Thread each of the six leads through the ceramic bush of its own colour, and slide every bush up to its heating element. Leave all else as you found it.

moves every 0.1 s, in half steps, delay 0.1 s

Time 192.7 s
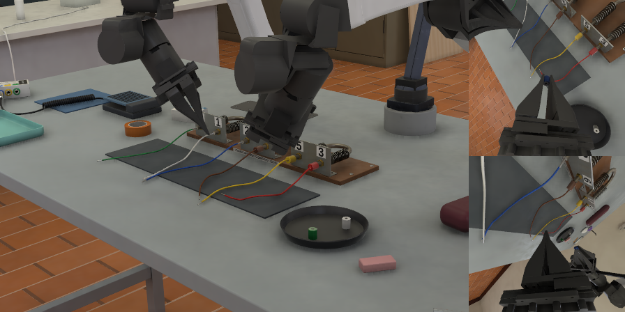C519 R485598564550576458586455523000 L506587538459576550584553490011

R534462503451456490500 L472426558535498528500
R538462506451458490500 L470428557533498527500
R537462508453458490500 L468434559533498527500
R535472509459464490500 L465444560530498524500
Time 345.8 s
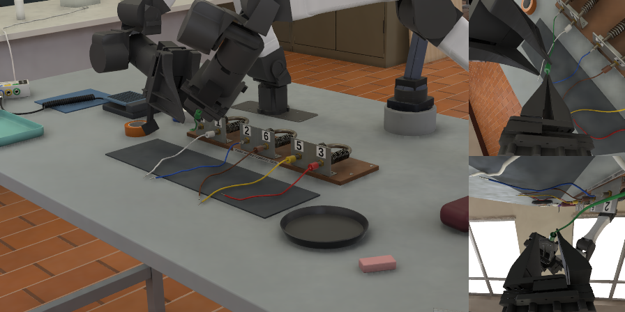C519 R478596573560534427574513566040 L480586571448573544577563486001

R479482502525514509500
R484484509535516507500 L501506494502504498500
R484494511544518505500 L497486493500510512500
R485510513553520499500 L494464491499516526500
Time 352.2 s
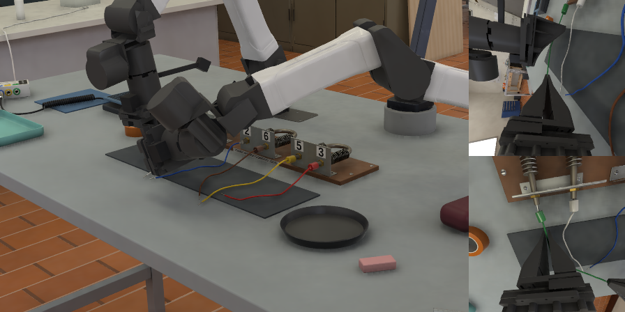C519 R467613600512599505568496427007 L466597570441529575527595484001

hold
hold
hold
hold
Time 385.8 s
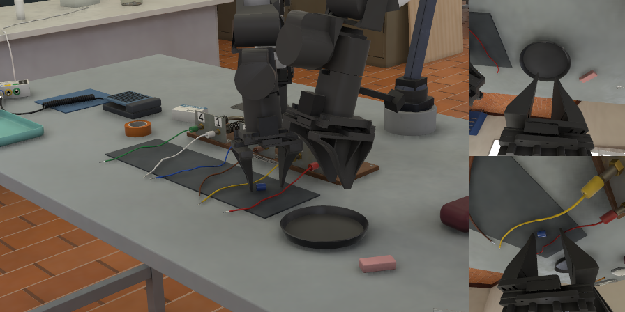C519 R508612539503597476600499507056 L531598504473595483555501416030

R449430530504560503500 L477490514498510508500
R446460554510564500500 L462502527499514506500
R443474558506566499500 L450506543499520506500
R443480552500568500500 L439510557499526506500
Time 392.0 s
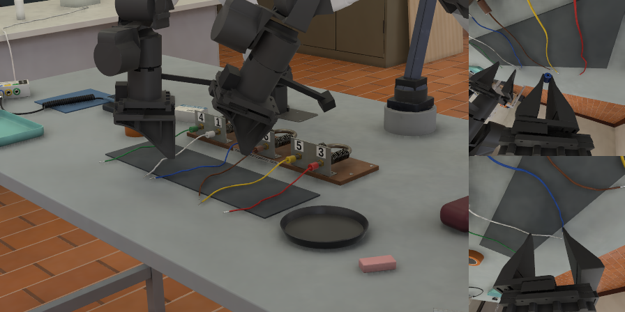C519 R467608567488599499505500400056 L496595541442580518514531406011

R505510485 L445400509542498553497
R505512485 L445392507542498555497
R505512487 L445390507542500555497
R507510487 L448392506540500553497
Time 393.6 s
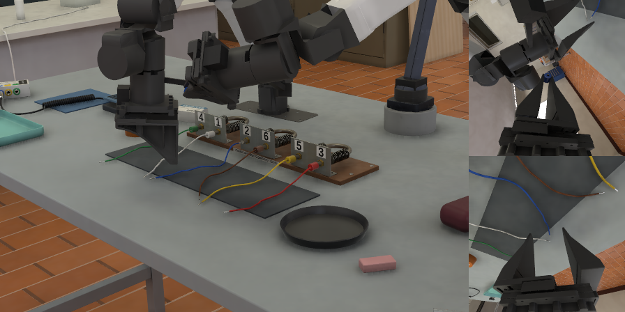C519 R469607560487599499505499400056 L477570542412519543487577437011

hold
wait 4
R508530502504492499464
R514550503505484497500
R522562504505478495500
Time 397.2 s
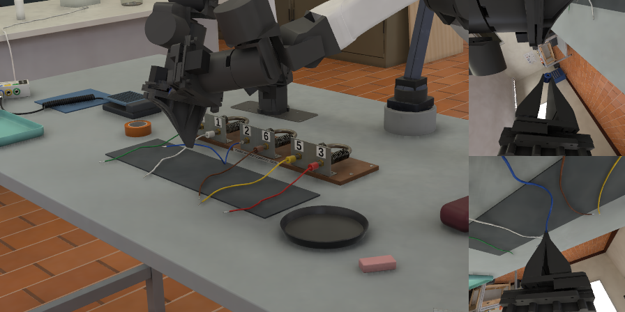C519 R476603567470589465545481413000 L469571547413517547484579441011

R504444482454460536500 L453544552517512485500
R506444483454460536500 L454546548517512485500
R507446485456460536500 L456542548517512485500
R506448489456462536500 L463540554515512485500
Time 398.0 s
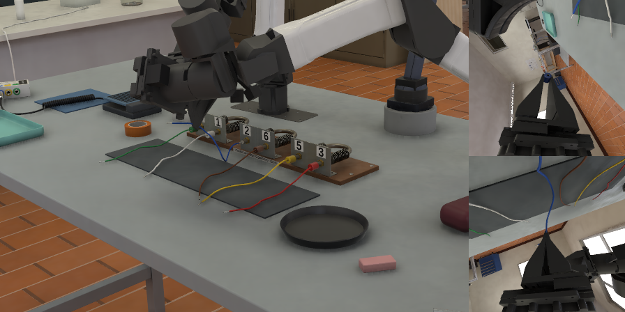C519 R478594570464562430574474438000 L458575559418516555482584449011

R497466483 L510482522503498505500
hold
hold
hold
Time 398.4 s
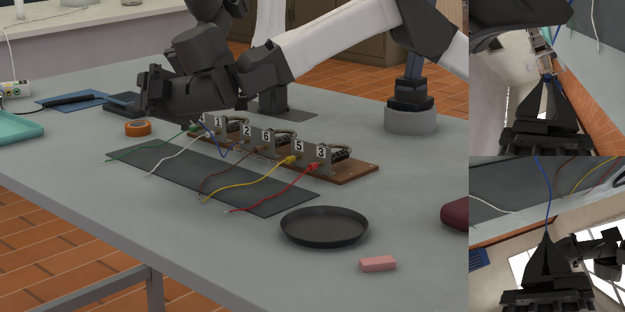C519 R478591568465556425579475444000 L459580561419518556485585450011

L500440502
hold
hold
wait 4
R509488494496488501500 L514472511499508504500
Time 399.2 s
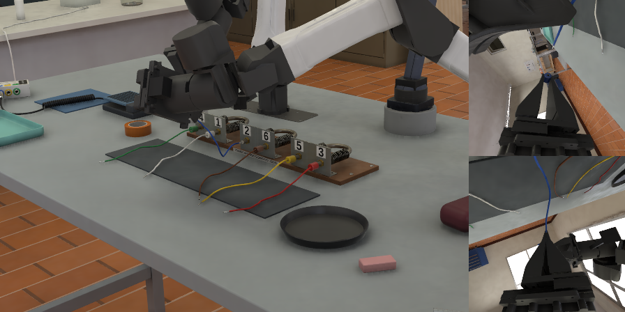C519 R478591568465555424579475445000 L459579561419517555484585450011

R521486486494480501500 L525494519499516496500
R530486484494472501500 L537504528500524492500
R535486480494468501500 L543508531500526488500
R530486484494472501500 L538502526502524490500
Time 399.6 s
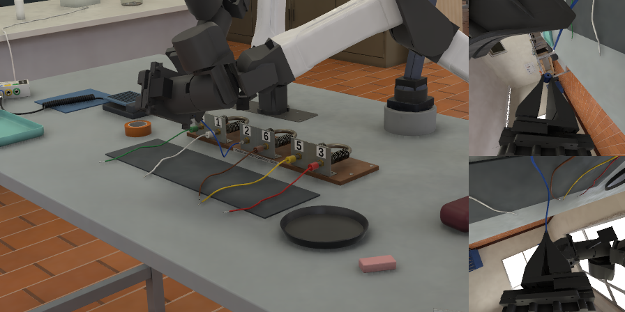C519 R480591567471555422583474451000 L462581563422519560484586451011

L529494520
L520488514500512498500
L512484511
hold
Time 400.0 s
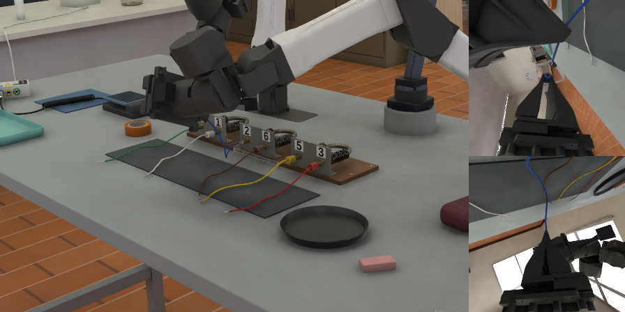C519 R483591566477555420586473457000 L464583565426521564484587453011

hold
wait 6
R506490491497488505500 L520494512504508493500
R510492490498480510500 L530502514507510485500
R510492490498480510500 L532504515507510483500
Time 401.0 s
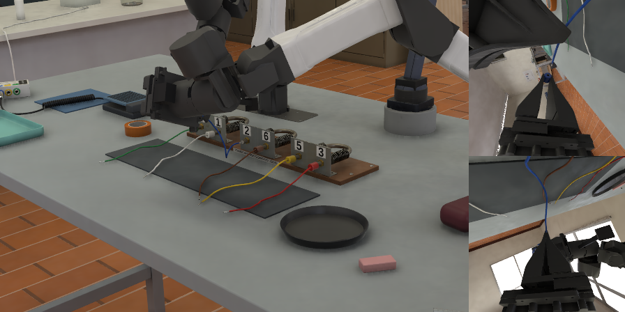C519 R483591566478555419588474459000 L465583565427522565485587454011

L528502514
R506492491 L522498511504508491500
hold
hold
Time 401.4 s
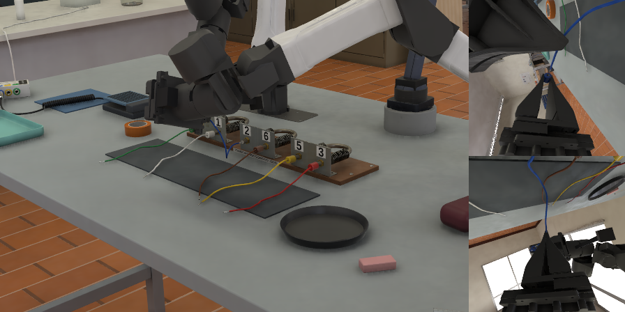C519 R484591566481554418590477463000 L467584566430524567488589456011

hold
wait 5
R493494494497500504500 L509488506497506504500
R486494497499506506500 L509486508496508507500
R484494497
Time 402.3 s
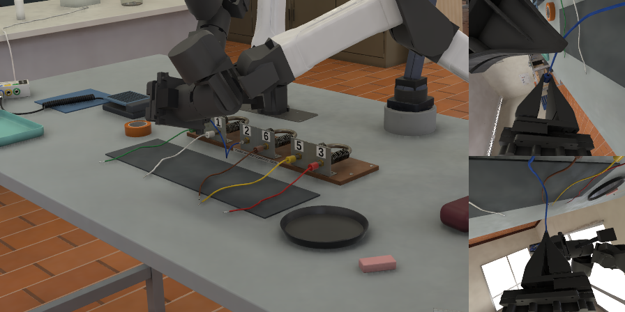C519 R484591566481554418590477463000 L467585566430524568488589456011

hold
R487494495499504506500
hold
hold
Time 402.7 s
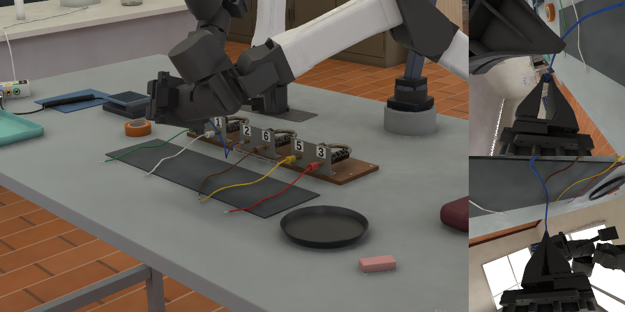C519 R483591566479555419590478462000 L468585566431524568486588455011

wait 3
R484494497500502510500 L505484505502502500500
R480494498501502515500 L503482505507500497500
R480492500
R482492498502502513500 L503480505507500497500
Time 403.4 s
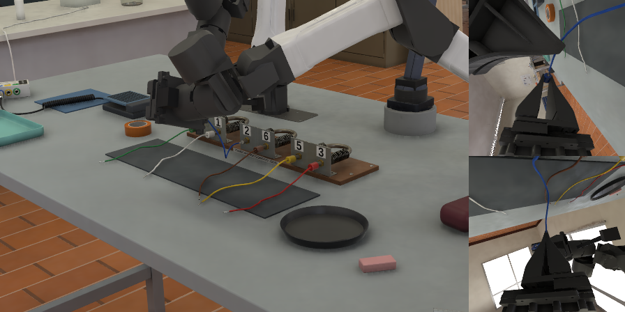C519 R482591566478555419590480462000 L468585566431524568487589456011

hold
hold
hold
R491492496
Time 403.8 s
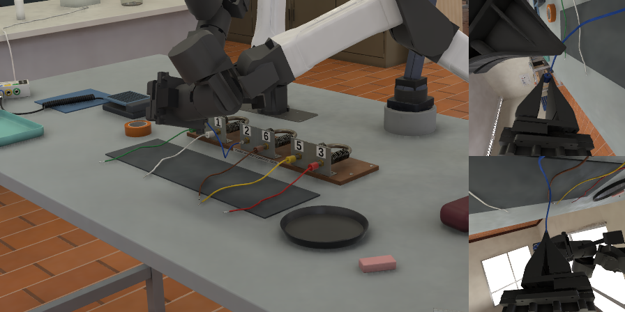C519 R481591567476555420591482461000 L468584567431524568488589457011

hold
hold
hold
R491492496500498508500 L502486500496502507500
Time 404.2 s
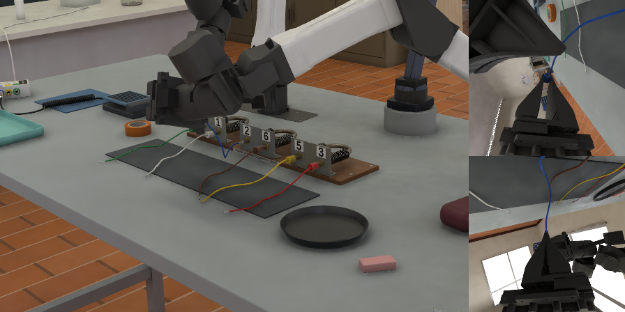C519 R481591567476555420591483461000 L468584567431524568489590457011

R491492496502496513500 L500488500492504511500
L498490498489504512500
R493492496500496510500
R493492496
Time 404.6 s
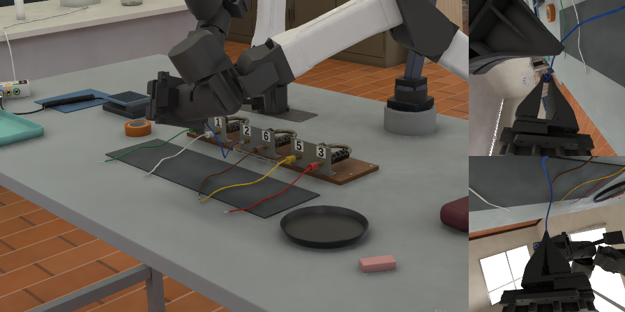C519 R481591567476555420592485463000 L468585566431524568486588455011

hold
hold
hold
hold
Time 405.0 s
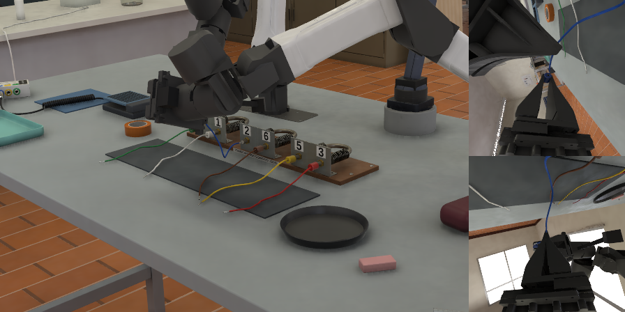C519 R481591567476555420592486463000 L467585566431524568485587454011

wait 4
L511490508506502491500
R497492495 L520494512512504482500
L522494515515504478500
L520494512
hold
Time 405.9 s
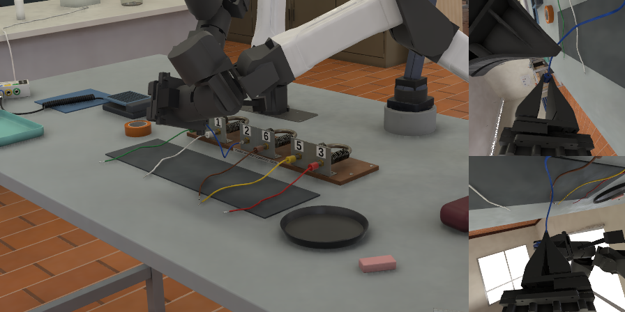C519 R481591567476555420592486463000 L469586567432526569489589456011

hold
hold
hold
hold
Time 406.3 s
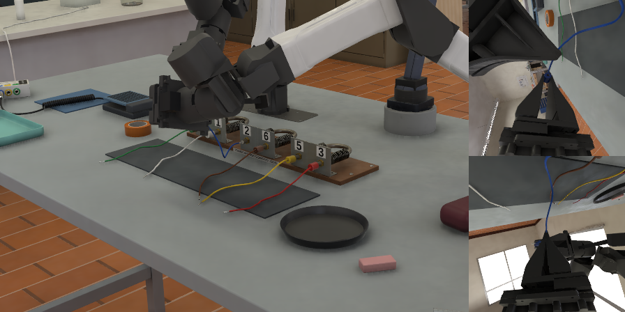C519 R481591567476555420592486463000 L469586567433526570491590458011

hold
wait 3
R499490494496504497500 L514490509503508496500
R501488494495506493500 L524494513503514496500
R504488493494510489500 L532496515503518495500
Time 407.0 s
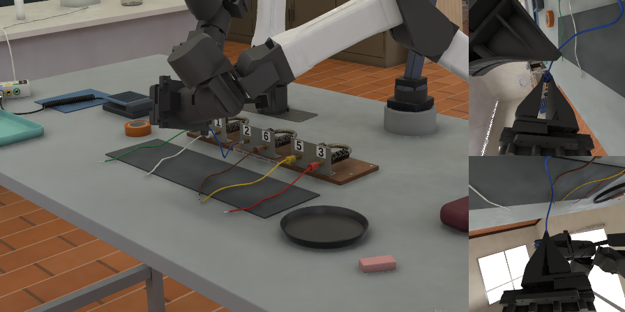C519 R481591567476555420592486463000 L470586567434526571492591459011

R504488493493510486500 L535496517503520495500
R504488493494510489500 L530494514
hold
hold
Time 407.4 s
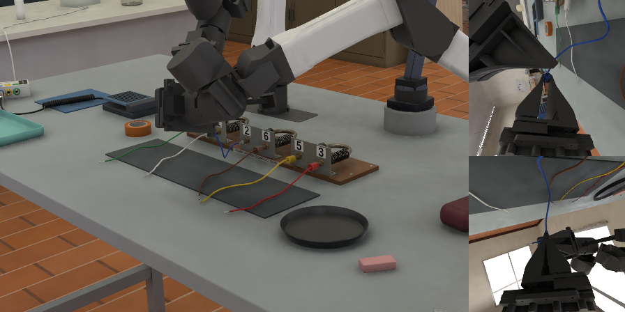C519 R482591566476555420590480460000 L473587569439528574492591460011

hold
L509486506502506502500
hold
hold
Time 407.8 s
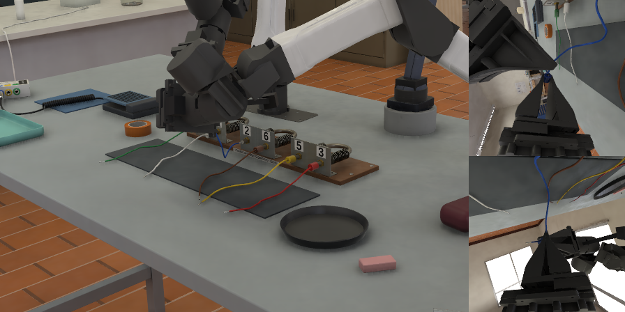C519 R482591566476555420589479460000 L474588569440528575492591460011

L507486504
hold
hold
hold
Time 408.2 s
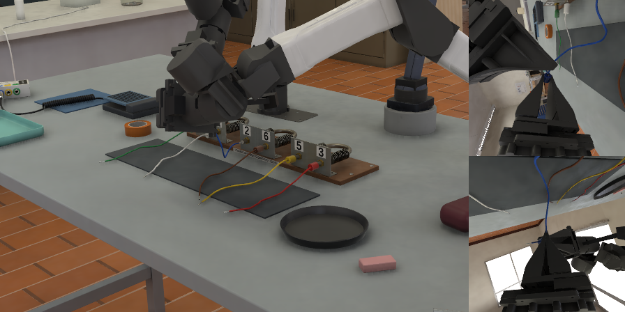C519 R482591566476555420589479460000 L474587569440527575492591460011

hold
hold
R501490494497496504500 L487480495496496509500
R503490495498488508500 L468474487493488515500
R503490495500484512500 L455468481492482521500
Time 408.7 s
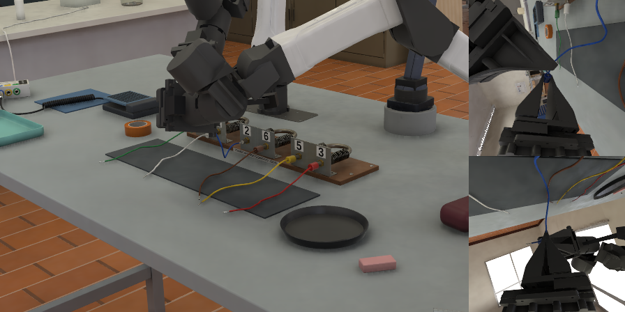C519 R482591566476555420589479460000 L474587569440528575492591460011

R503492495501482515500 L448462475491478527500
R505492495501480515500 L444458472490476529500
R505490495499482514500 L448458475491476527500
R505490495500484512500 L459464480494480521500
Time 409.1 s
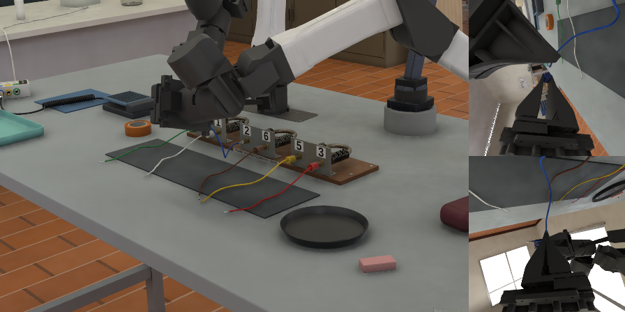C519 R482591566478555419592485464000 L469585567433525569488589456011

hold
L482474490498490512500
hold
hold
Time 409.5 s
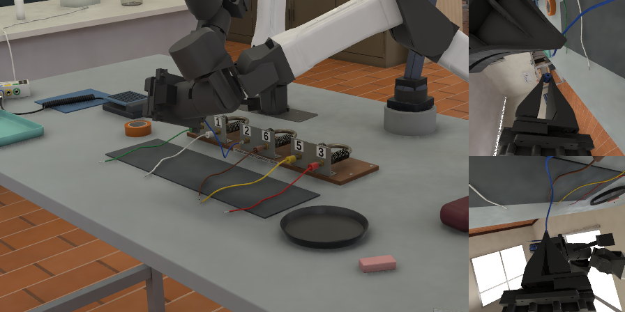C519 R482591566479554419594488468000 L465583565428523565485587453011

hold
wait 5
L521470486499500504500
L547456471499502504500
R505492495 L570440455500504502500
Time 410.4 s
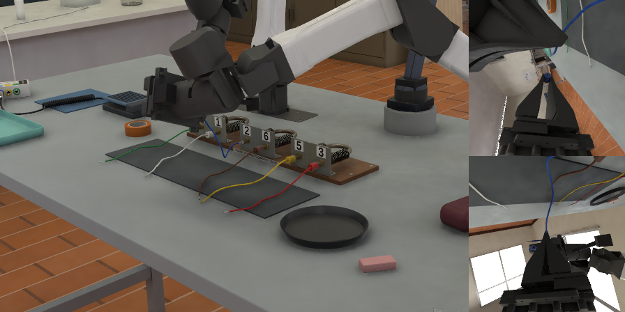C519 R482591566479554419594489468000 L465584564427523565486587453011

L584416437499504506500
L581400431
L575406440
L560432465
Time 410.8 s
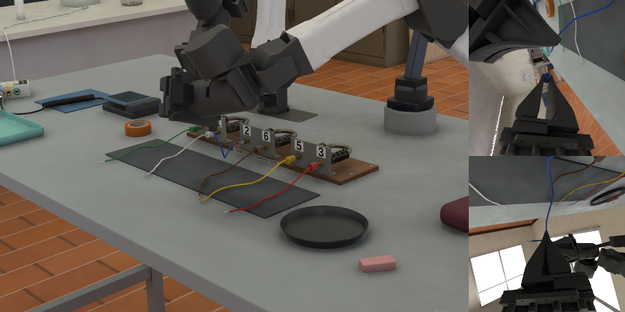C519 R482591566479554419594489468000 L474578556427523564487588454011

R503494495498496500500
R496506491507504495500
R486520489518514491500
R478530487527522485500
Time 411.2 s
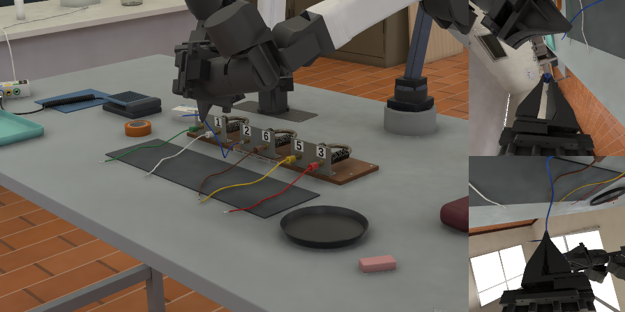C519 R482591566479555419594489468000 L479573552426522564484587453011

R471536490537530481500
R472540496541534478500
R473542505544534476500
R474548509546536475500
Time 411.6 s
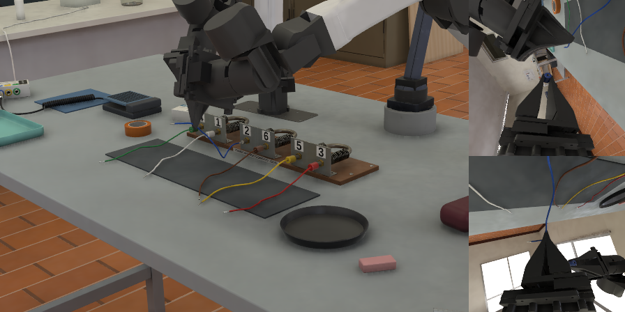C519 R477594562476566429589486457000 L479573552427522565485587453011

R475552513548536475500
R476554516548536473500
R478552518548536473500
R475548522548538473500
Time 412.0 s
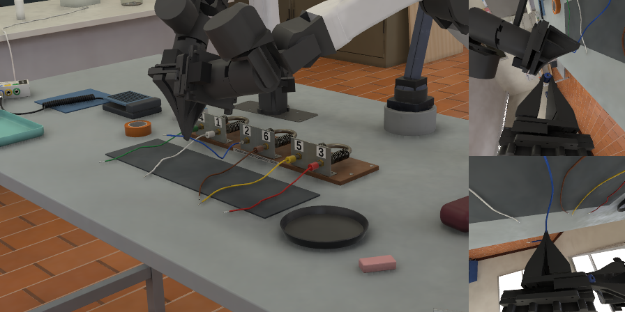C519 R474600560475580445581486443000 L479573552427522565485587453011

R475546522550538475500
R477544522550538475500
R479544522550536475500
R482544527550536473500
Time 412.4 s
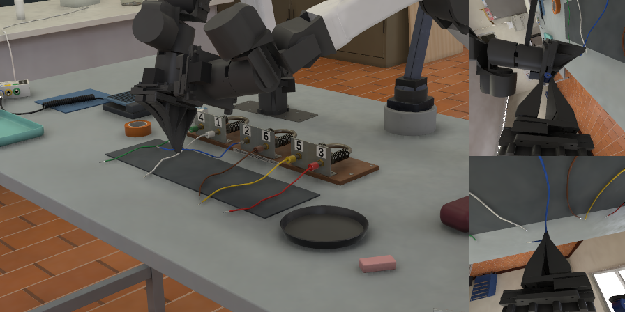C519 R470605558478590463570489430000 L479573552427522565485587453011

R484546529550536473500
R489550533548534477500
R495554534543530480520
R498544530533522486500
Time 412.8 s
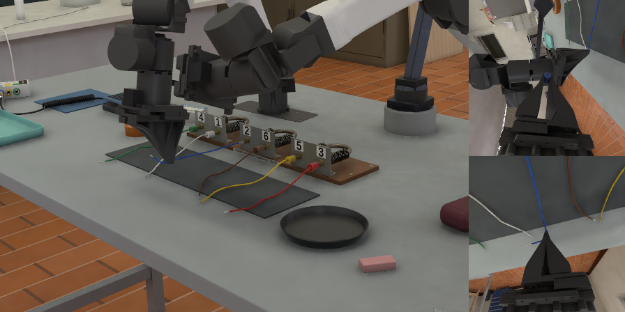C519 R467611559485597483559495419000 L479573552427522565485587453011

hold
hold
R495506515
hold
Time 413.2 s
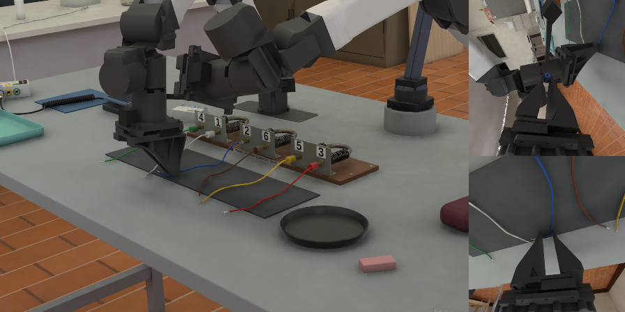C519 R468615561490599493554500416020 L479573552427522565485587453011

R490502508506506501500
R491486504502506502500
R489470502499506504530
R484460501502502502500
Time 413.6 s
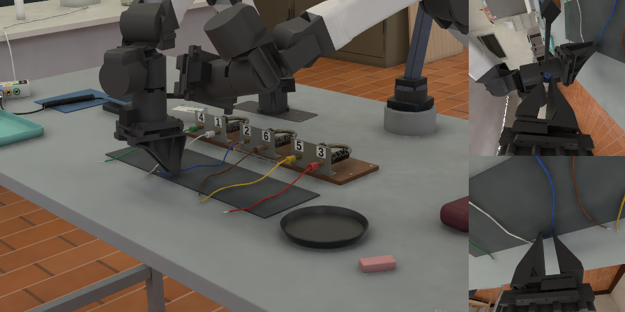C519 R468614562490599494554500416020 L479573552427522565485587453011

R480456498504500501500
R478462498
hold
hold
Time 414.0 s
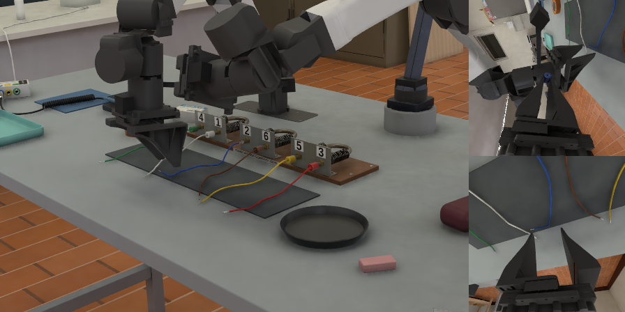C519 R465607559488599490553498415050 L479573552427522565485587453011

R502520523515498495500
hold
R497514514
hold
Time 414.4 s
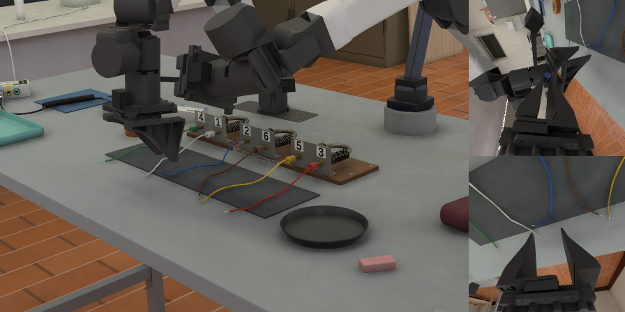C519 R466607560489599493553500415050 L479573552427522565485587453011

hold
hold
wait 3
R499520514509512498472 L513476498500504502500
R504530519511524494500 L510470492499502504500
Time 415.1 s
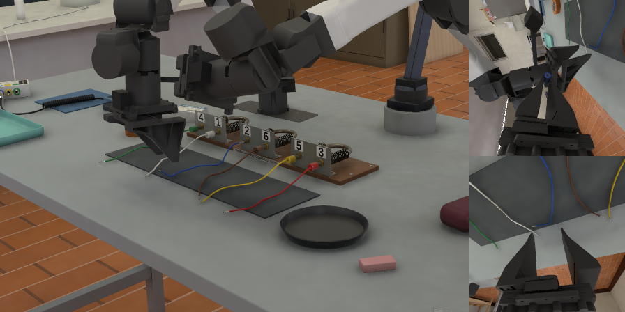C519 R466607560489599493553500415043 L479573552427522565485587453011

R510536522512540492500 L510474482500502502500
R512538523513552488500 L508482473500502500500
R513532519509560487500 L508486463500502500500
R507518504502564490500 L506490458500502498500
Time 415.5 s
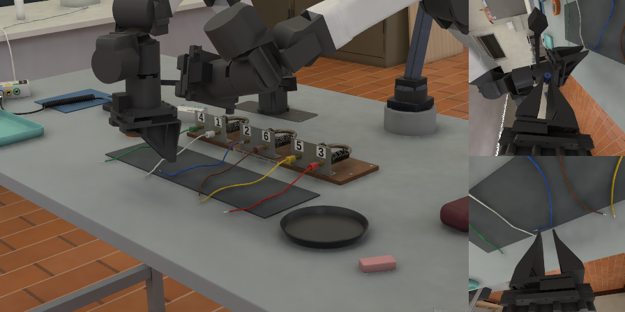C519 R467609561491600496538500408022 L480572550427522565485587453011

R504502493493564493500 L508496459
R500490482487564495500 L512502462
R498486479487566495500 L511508466
R495482474484566497500 L511514467
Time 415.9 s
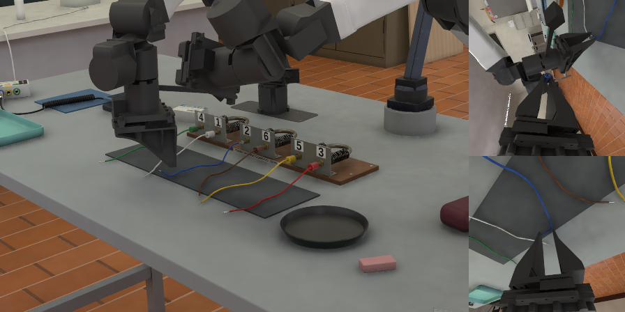C519 R467611561493600499512499401022 L480568545426522564484586452011

R493480474484568497500 L509514467
R494482478484568497500 L509512465
R496484481487566495500 L509508465505504495500
R495488483487560495500 L509504465
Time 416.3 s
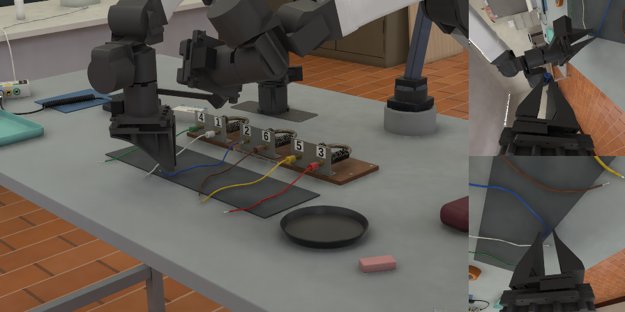C519 R467612560494600499484498401022 L481567540427522564484587453011

R495494483489548496500 L511506467
R495500485 L509508473
R495498487 L508512481
L504516489
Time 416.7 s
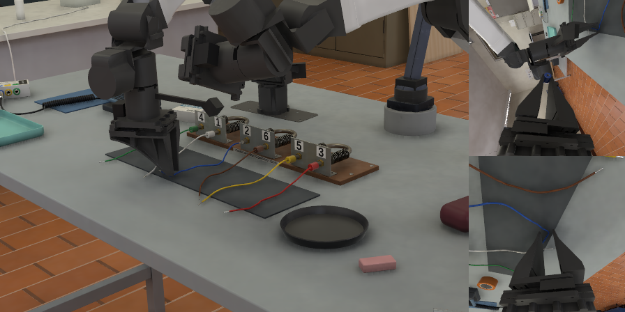C519 R467614559496600499467498406022 L482564537427521564484587453011

hold
hold
hold
R494484491492504500500
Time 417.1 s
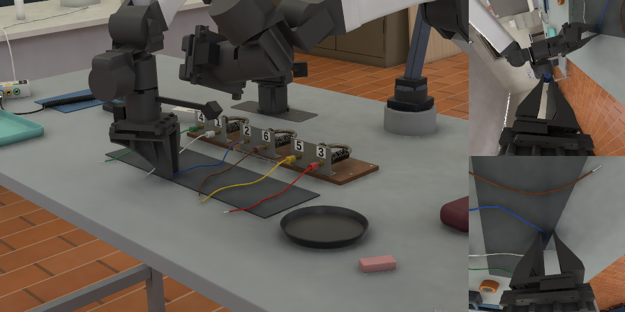C519 R467615559496600498466497406022 L483565537427522565485587453011

hold
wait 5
R493492496494500501500
R492500500494498501500
R491502502
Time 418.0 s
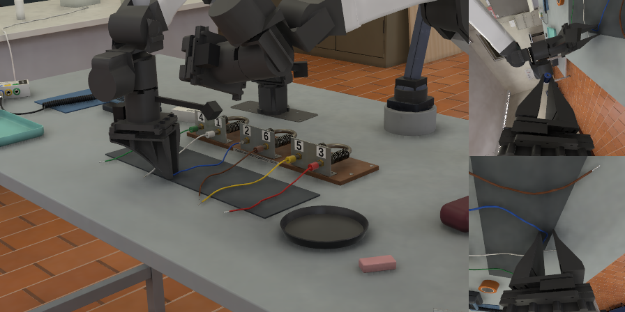C519 R467615559496600498465497406022 L483565537427522565485587453011

hold
hold
hold
R494500501496498501478
